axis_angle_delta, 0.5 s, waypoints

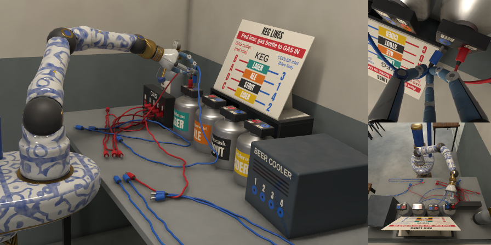R 717 314 1046, 89 -23 -40, 28 96 6, 4, tips 0 -14 147, 4 6 147, -8 5 146. Base. Camera -212 -1285 1478, 46 82 -33, 88 -47 6

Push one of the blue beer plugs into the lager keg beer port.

position: 0.8 0.7 -0.4; rotation: -0.97 0.22 0.01 6.9; gripper: 0.0; thumb: 0.0 0.7 -0.3; index: -0.5 -0.6 -0.4; middle: 0.4 -0.3 -0.2
base: 0.0 0.0 0.0
